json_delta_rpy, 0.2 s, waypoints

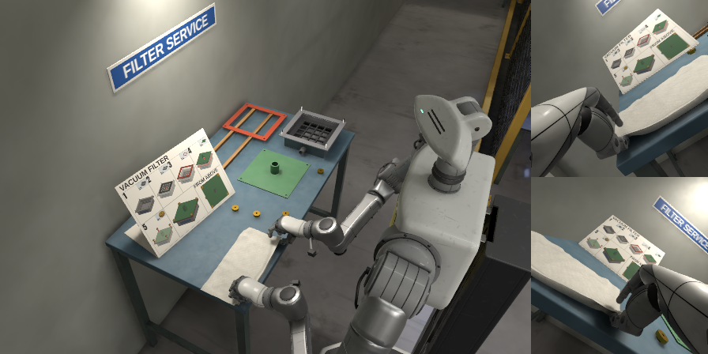R 513 -124 24, 47 0 -88, 88 0 47, 10, tips 16 33 133, 16 71 136, 7 46 78, -11 44 71. L 514 142 24, 47 0 -88, -88 0 -47, 10, tips 16 -32 134, 17 -71 135, 7 -47 78, -11 -43 70. Base. Camera 88 780 1250, 34 -65 -68, -89 -46 0

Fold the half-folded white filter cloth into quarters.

{"right": {"position": {"x": -0.1, "y": 0.0, "z": -0.3}, "grip": 0.12, "thumb": {"thumb_x": 0.0, "thumb_y": -2.4, "thumb_z": 1.0}, "index": {"index_x": 0.0, "index_y": 0.2, "index_z": 0.0}, "middle": {"middle_x": 0.0, "middle_y": 1.3, "middle_z": 1.7}, "ring": {"ring_x": 0.0, "ring_y": 0.0, "ring_z": 0.4}}, "left": {"position": {"x": -0.1, "y": 0.1, "z": -0.4}, "grip": 0.13, "thumb": {"thumb_x": -0.3, "thumb_y": 3.2, "thumb_z": 0.4}, "index": {"index_x": -0.4, "index_y": -0.4, "index_z": -0.4}, "middle": {"middle_x": 0.0, "middle_y": -0.3, "middle_z": 1.9}, "ring": {"ring_x": 0.0, "ring_y": 0.1, "ring_z": 0.2}}, "base": {"forward": -0.2, "left": 0.2, "turn_left": 0.0}}
